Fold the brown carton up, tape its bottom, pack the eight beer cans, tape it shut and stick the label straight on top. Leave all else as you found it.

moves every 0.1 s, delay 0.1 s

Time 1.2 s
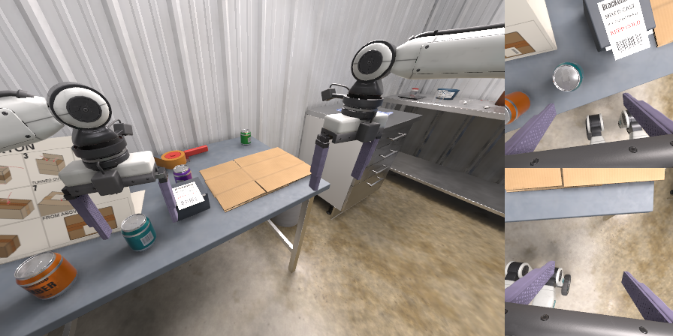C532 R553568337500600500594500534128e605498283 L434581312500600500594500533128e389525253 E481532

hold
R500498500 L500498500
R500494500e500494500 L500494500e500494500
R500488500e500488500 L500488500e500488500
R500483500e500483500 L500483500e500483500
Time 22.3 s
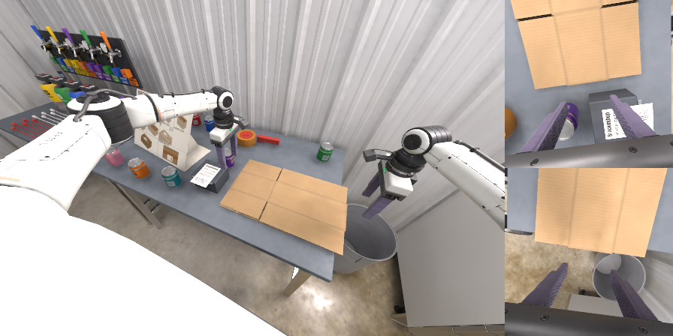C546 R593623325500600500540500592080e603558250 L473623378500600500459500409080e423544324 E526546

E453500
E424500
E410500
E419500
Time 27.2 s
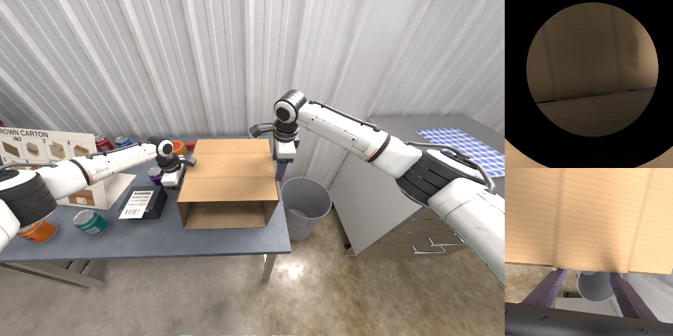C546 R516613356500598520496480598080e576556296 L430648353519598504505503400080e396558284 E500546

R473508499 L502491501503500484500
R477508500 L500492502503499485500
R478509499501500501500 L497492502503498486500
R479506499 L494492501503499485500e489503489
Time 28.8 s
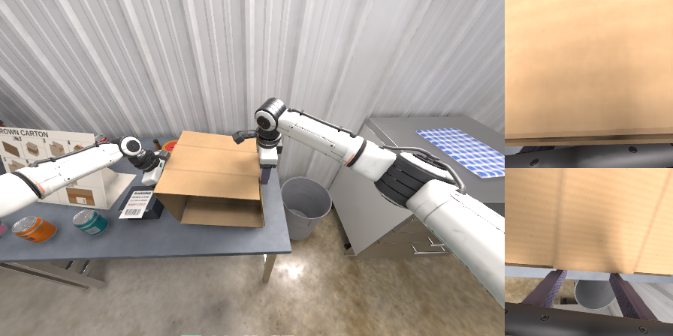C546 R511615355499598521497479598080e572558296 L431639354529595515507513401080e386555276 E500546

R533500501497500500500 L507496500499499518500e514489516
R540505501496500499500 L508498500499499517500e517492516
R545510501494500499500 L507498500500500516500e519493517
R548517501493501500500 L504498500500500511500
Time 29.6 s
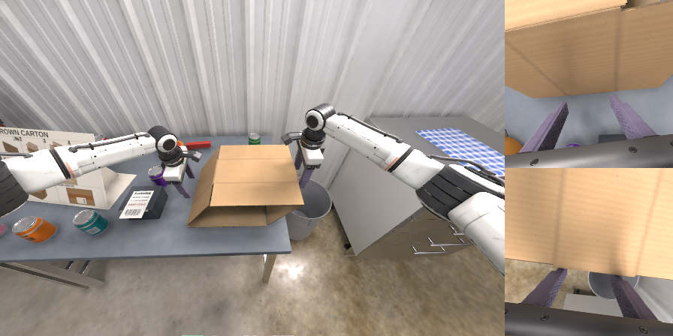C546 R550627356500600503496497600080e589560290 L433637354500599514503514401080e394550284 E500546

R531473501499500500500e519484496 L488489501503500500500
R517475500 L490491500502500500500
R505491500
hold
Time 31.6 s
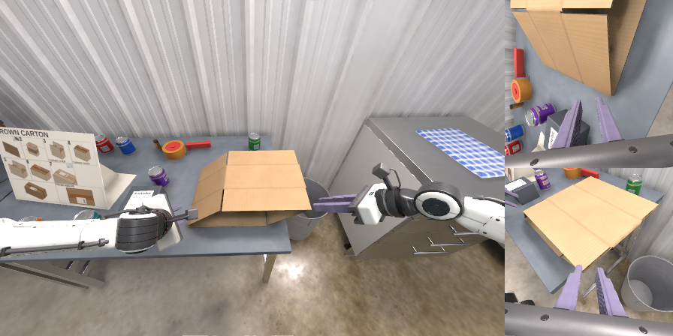C546 R549620319443566548577524558026e634551234 L437630317483576563543563435026e376558264 E500546

R491504489502512512500 L505500490508494499500
R493504491501510510500 L504500491506495500500
R492504492501510510500 L505500491506495500500
R492505493501510510500 L506501492506494500500
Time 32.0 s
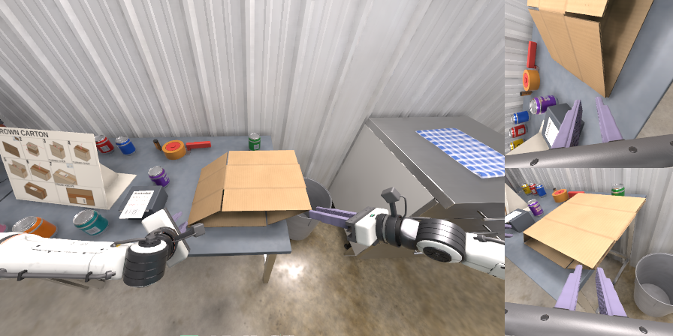C546 R546621316442557558581534548026e635551229 L439630314479570568548568444026e380565265 E500546

R491505494502510510500 L506502494507494500500
R492506495502511510500 L506502495507494500500e516516508
R493508495501512511500 L507502495507494499500e518516508
R491511497502515513500 L511503497510492499500
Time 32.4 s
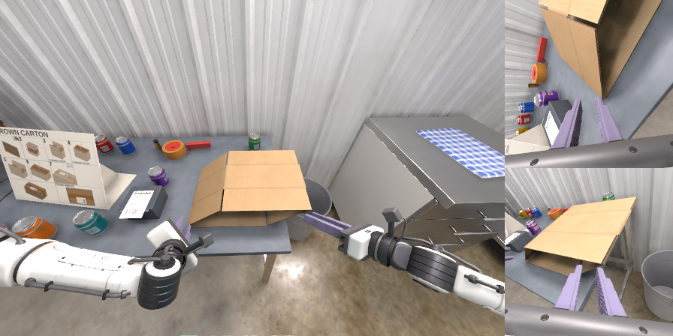C546 R542623313443547568581546536026e630566217 L442631311473563573553573457026e387572268 E500546

R488514500502518516500 L516505499512490499500
R486516501502520517500 L520505501513489499500e535544490
R484517502502519517500 L520506502514489499500e532557465
R483517503503519518500 L518507501514488499500e534556455
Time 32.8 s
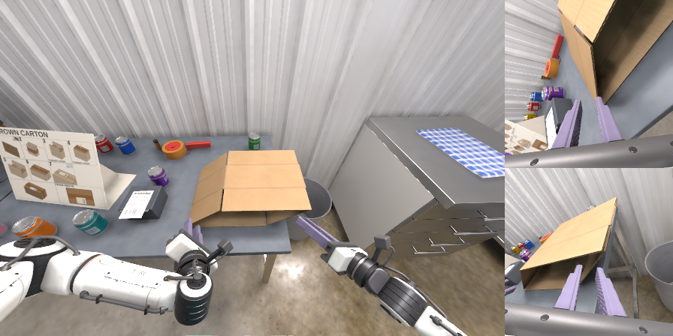C546 R537630313455532583575565516026e605592194 L450633312462549578559578480026e401591263 E500546

R482518504503521519500 L518507502515488499500e540545461
R485515503502518516500 L516506502512490500500e535529474
R492508501501509508500 L509503501506496500500e519512488
L503501501502500500500
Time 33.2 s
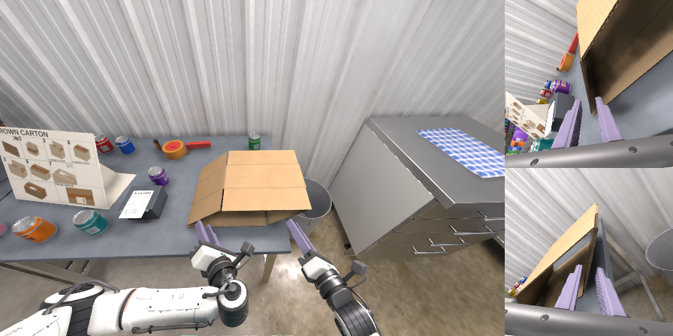C546 R531636315470521593561579502026e573602183 L456635312451536579561579502026e415604252 E500546

R500500500 L500500501
hold
hold
R500500512500501500500 L500500512503504500500e493499497
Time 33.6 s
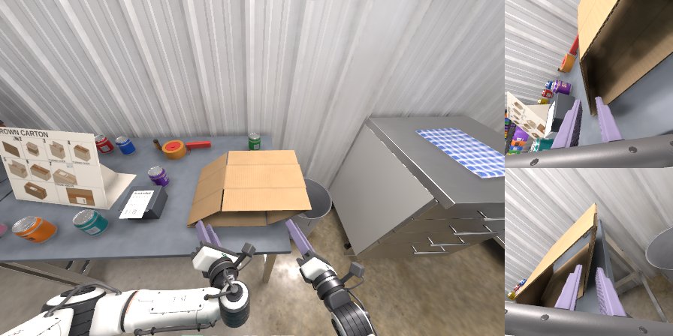C546 R531636314470521593561579502026e573601183 L456635312451536579561579502026e415604252 E500546

R499500524 L499500524507509500500e486498493
R498499532501501500500 L498501532509512500500e481497491
R499500535501501500500 L499500536510513500500e481494496
R499500539501502500500 L500500540509512500500e485490505
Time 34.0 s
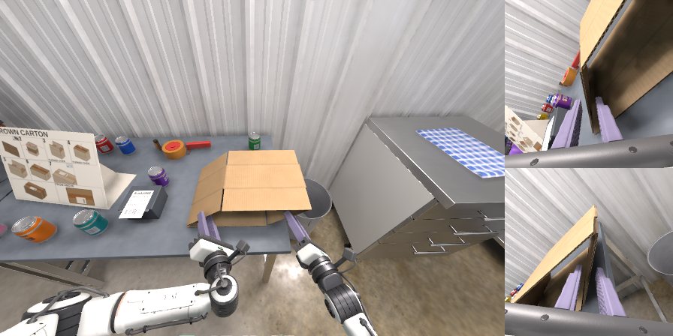C546 R530636327472519594561579502026e571607194 L456635325464525590561579502026e408603249 E500546

R499500543 L499500543507510500500e489488513
R499500545 L499500544504506500500
R500500541 L499500541
R500499525 L501499526
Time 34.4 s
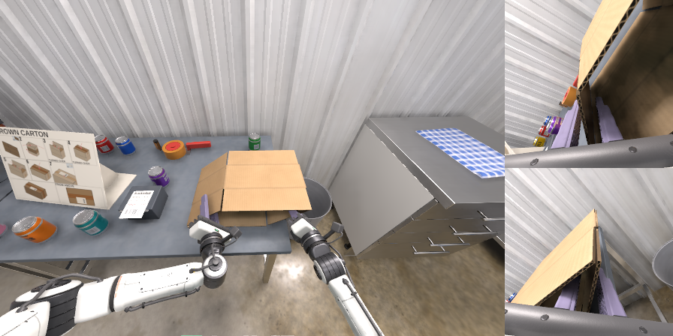C546 R530636346473519594561579502026e569612211 L455636344472519594561579502026e407599255 E500546

R500500508
hold
L500500499
hold
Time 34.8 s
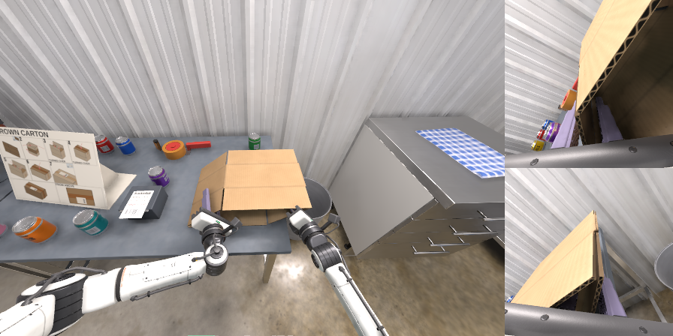C546 R530636348473519594561579502026e570613213 L455635346473519594561579502026e407599256 E500546

hold
R500500500500500500495 L500500500500500500495
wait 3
R500500500500500500495 L500500500500500500495
hold
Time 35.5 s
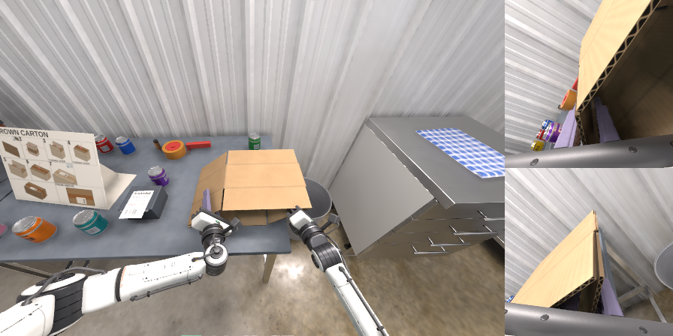C546 R530636348473519594561579501018e570613213 L455635346473519594561579502016e407599256 E500546

R500500500500500500495 L500500500500500500495
hold
R500500500500500500496 L500500500500500500497
hold
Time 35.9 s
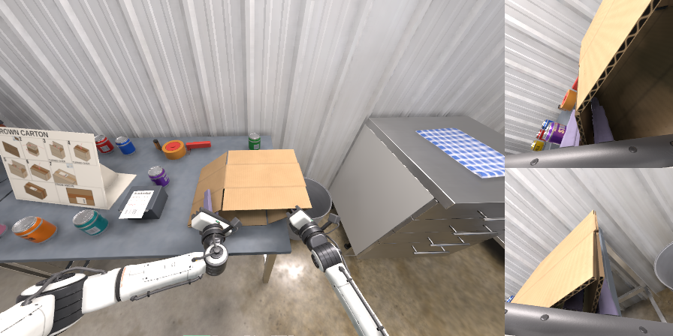C546 R530636348473519594561579501008e570613213 L455635346473519594561579502006e407599256 E500546

R500500500500500500497 L500500500500500500497
hold
hold
hold
R500499500500500500497
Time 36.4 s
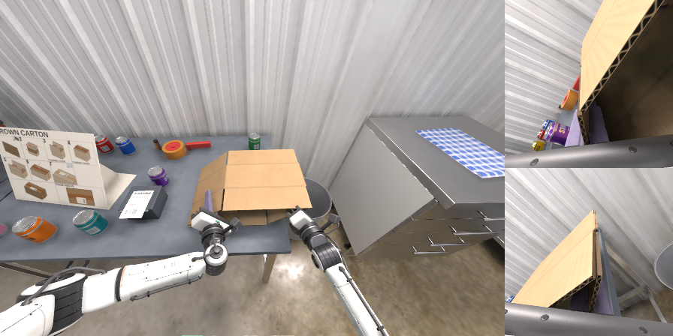C546 R530636348473519594561579502003e570613213 L455635346472519594561579502003e407599256 E500546

hold
R500500500e505500501
R499500500500500500504e507499502
Re508499503
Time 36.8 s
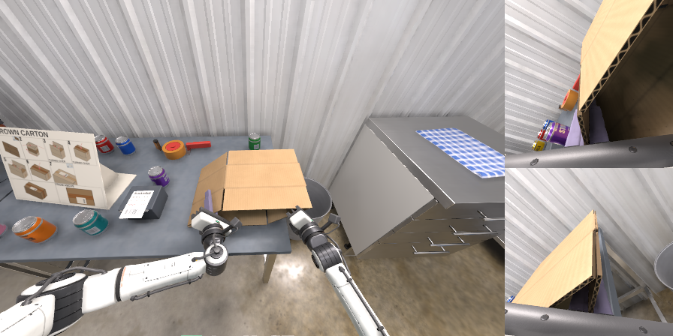C546 R530636348473519594561579501003e571612214 L455635346472519594561579502003e407599256 E500546

hold
R499500500e508499503
Re510498504
Re511498505
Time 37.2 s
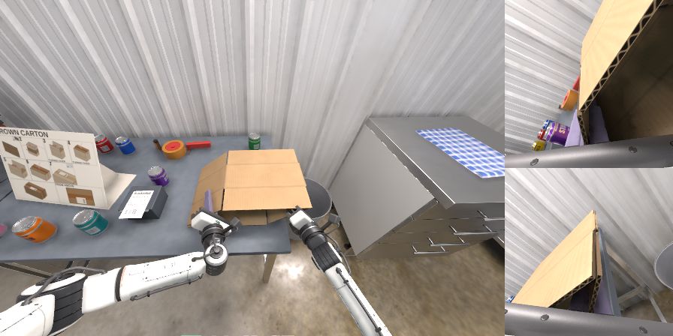C546 R530636348473519594561579501003e574612215 L455635346472519594561579502003e407599256 E500546

Re512498505
Re513498506
Re515497507
Re517496509
